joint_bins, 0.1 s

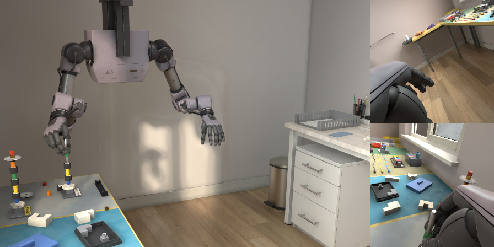R joints 1 14 121 -4 -77 59, 506 -354 934, 38 24 -90, 69 -72 10, 8, tips 14 36 124, 22 61 125, 5 56 126, -12 41 60, -27 39 55. L joints -23 27 130 20 -53 19, 402 307 861, 21 -17 -96, -97 4 -22, 96, tips 15 12 123, 26 -105 124, 5 -106 125, -16 -106 122, -40 -102 103. Torso joints 525. Base. Camera 2037 -574 1379, -88 41 -22, 42 91 0

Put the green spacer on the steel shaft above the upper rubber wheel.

127 128 125 128 132 128 0 128 128 128 128 128 128 128 128 128 128 128 128 128 128 128 128 128 128 128 128 128 255 128 128 128 128 128 128 128 128 128 128 128 128 128 128 128 128 128 128 128
